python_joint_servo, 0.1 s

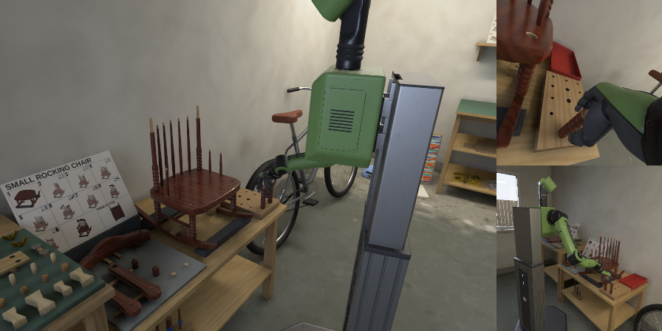R joints -17 38 87 -46 64, 372 -477 89, 5 -5 -100, 71 -70 7, 42, tips 15 18 125, 24 76 126, 6 76 125, -10 41 66. Torso joints 764. Base. Camera 17 917 838, 27 -88 -39, -95 -31 3
arm.servo_j([-0.300, 0.665, 1.526, -0.795, 1.125])
arm.gripper.move(0.042)
arm.move_thumb(0.015, 0.018, 0.125)
arm.move_index(0.024, 0.076, 0.126)
arm.move_middle(0.006, 0.076, 0.125)
arm.move_ring(-0.010, 0.041, 0.066)
torso.move(0.764)
base.move(0.000, 0.000, 0.000)

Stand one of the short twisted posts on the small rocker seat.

arm.servo_j([-0.283, 0.640, 1.455, -0.712, 1.068])
arm.move_ring(-0.010, 0.041, 0.065)
